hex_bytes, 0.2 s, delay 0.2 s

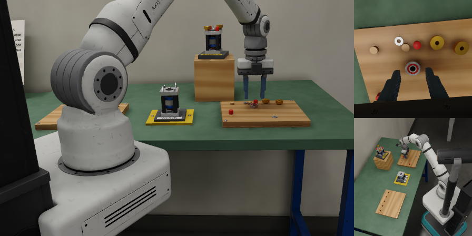R 245 318 1125, 0 100 0, 100 0 -8, 42. Base. Camera 383, -1 33 95, 100 4 0

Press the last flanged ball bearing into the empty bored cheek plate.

7FF8058518008008009E2800800800
